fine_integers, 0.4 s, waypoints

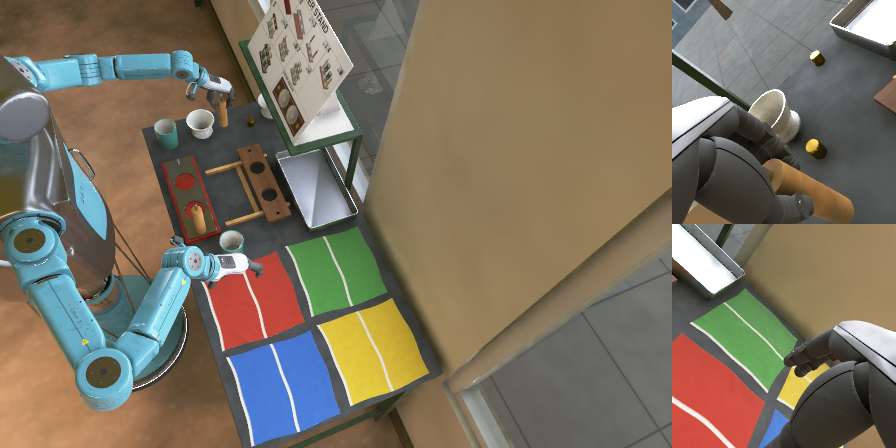R 404 -317 263, 0 0 -100, 100 0 0, 96, tips 15 -12 123, 21 106 124, 4 106 125. L 568 372 121, 0 0 -100, -100 0 0, 21, tips 16 -28 124, 21 -64 125, 4 -64 126. Base. Camera 312 -867 1500, 28 42 -86, 92 -39 10
40414,-31682,26335,-22218,-22210,10,9600,1503,-1201,12308,2121,10562,12425,404,10631,12533,56846,37164,12117,-22207,22199,-7,2137,1563,-2753,12393,2137,-6356,12505,414,-6424,12565,0,0,0

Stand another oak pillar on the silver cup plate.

40404,-31689,26335,-22218,-22211,8,9600,1500,-1198,12308,2123,10560,12426,403,10630,12534,55544,32004,15165,-22213,22180,10,594,1955,-6557,10692,1953,-3938,11494,449,-4969,11910,8,-24,0
